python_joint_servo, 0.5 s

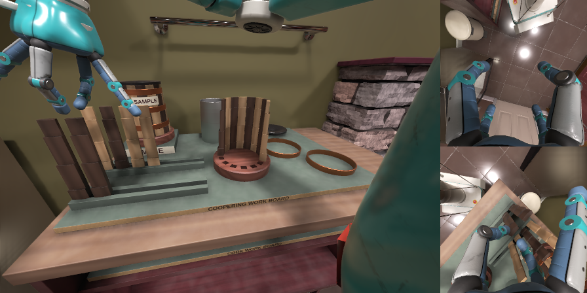R joints 86 43 -65 100 -91 83 -68, 475 -78 212, 15 21 -97, 80 -61 -1, 20, tips 0 -17 123, 96 0 109, 0 17 123, -92 0 112. L joints 82 100 -58 130 -65 94 -101, 314 359 282, 1 -1 -100, -89 -46 0, 102, tips 0 58 123, 58 0 123, 0 -58 123, -58 0 123. Torso joints 450. Base. Head -46 26. Camera 140 -66 254, 62 -65 -43, -72 -69 0
right.servo_j([1.495, 0.759, -1.128, 1.748, -1.588, 1.449, -1.193])
right.gripper.move(0.020)
right.move_thumb(0.000, -0.017, 0.123)
right.move_index(0.096, 0.000, 0.109)
right.move_middle(0.000, 0.017, 0.123)
right.move_ring(-0.092, 0.000, 0.112)
left.servo_j([1.431, 1.746, -1.013, 2.263, -1.129, 1.643, -1.767])
left.gripper.move(0.102)
left.move_thumb(0.000, 0.058, 0.123)
left.move_index(0.058, 0.000, 0.123)
left.move_middle(0.000, -0.058, 0.123)
left.move_ring(-0.058, 0.000, 0.123)
torso.move(0.450)
base.move(0.000, 0.000, 0.000)
head.move(-0.807, 0.449)

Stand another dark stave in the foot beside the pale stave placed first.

right.servo_j([1.491, 0.750, -1.131, 1.740, -1.597, 1.440, -1.231])
right.move_thumb(0.000, -0.016, 0.122)
right.move_index(0.096, 0.000, 0.108)
right.move_middle(0.000, 0.016, 0.123)
right.move_ring(-0.096, 0.000, 0.108)
left.move_index(0.058, 0.000, 0.124)
left.move_middle(0.000, -0.058, 0.124)
left.move_ring(-0.058, 0.000, 0.124)
